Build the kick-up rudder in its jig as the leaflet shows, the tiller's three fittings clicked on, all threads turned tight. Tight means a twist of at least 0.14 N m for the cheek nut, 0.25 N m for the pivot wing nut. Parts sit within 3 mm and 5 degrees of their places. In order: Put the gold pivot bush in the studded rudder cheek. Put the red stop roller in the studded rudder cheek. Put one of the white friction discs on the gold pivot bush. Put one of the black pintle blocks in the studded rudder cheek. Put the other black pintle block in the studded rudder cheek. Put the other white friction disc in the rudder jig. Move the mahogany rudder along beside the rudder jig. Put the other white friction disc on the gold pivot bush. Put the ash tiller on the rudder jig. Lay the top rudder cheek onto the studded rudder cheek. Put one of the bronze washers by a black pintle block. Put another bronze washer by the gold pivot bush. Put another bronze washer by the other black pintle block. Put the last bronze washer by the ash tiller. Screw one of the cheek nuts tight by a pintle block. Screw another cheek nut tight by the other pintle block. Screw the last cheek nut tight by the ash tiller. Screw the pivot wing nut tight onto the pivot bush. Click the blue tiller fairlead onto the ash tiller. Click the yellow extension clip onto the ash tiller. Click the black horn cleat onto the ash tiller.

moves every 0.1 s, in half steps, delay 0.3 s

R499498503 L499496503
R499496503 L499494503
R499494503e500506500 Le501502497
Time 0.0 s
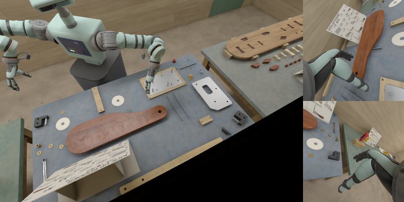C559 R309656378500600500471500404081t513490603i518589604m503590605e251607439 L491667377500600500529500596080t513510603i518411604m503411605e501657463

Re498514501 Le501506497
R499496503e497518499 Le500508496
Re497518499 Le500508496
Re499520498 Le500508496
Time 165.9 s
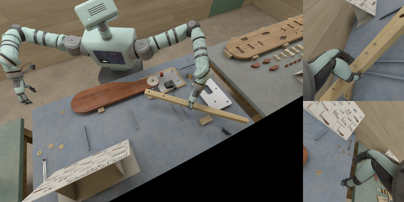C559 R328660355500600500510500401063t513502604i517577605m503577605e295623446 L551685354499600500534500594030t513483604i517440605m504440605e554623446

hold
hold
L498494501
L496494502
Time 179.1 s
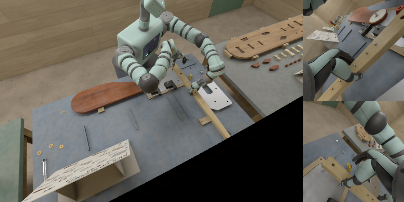C559 R540679430500600500591500541063t513502604i517577605m503577605e491632352 L562690380500600500592500540030t513483604i517440605m503440605e578652459

R497522503
R499518503
R499516503
hold
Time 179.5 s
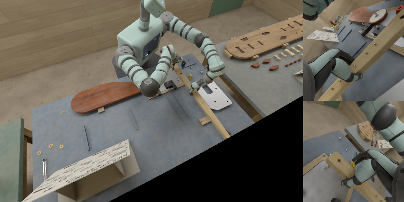C559 R540686430500600500591500542063t513502604i517577605m503577605e491637351 L562690380500600500592500540030t513483604i517440605m503440605e578652459

hold
hold
R499498503t500506500i500494500m501495500 Lt501474492i500517495m501511496
Lt500477493i500515496m500510496
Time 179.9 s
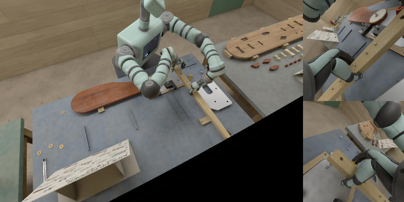C559 R540688430500600500591500542063t513502604i517577605m503577605e492639351 L562690380500600500592500540030t513483604i517440605m503440605e578652459

Rt500506500i500494500m500495500 Lt500479494i500514497m500509497
Rt500505500i500494500m500495500 Lt500480495i500513497
Rt500505500i500494500m500495500 Lt501481495i500512497
Rt500505500i500495500m500495500 Li500511497m501508497
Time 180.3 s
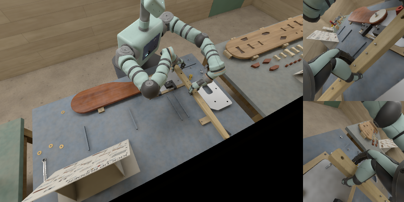C559 R540688430500600500591500542052t513507604i517571605m504572605e492640351 L562690380500600500592500540030t512483604i518441605m503440605e578652459

Rt500505500i500495500m500495500
Rt500504500i500495500m500495500 Lt501482496
Rt500504500i500495500m500495500 Li499510498
Rt500504500i500496500m500495500
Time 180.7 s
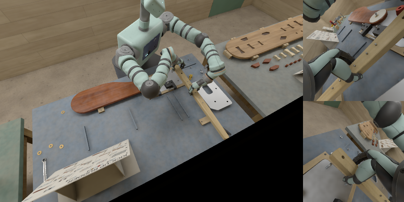C559 R540688430500600500591500542042t513512604i517566605m504567605e492640351 L562690380500600500592501540031t512483604i519440605m503440605e578652459

Rt500504500i500496500m500495500 Lm500507498
Rt500499500i500501500m500495500
Rt500503500i500498500m500499500
Rt501510498i500495499m500498499
